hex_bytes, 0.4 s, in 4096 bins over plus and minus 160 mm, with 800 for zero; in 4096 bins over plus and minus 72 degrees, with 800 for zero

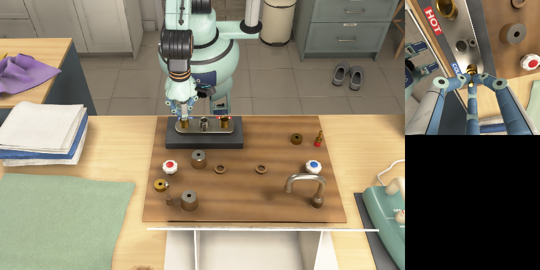R -79 770 813, -1 100 4, -76 2 -65, 3, tips 0 -12 146, 7 4 145, -8 4 146. Base. Camera 1738, -2 73 68, 100 3 0

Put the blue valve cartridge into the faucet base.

8137DA6DF800800800D008007068218FF89B82F70C8A782F800800800
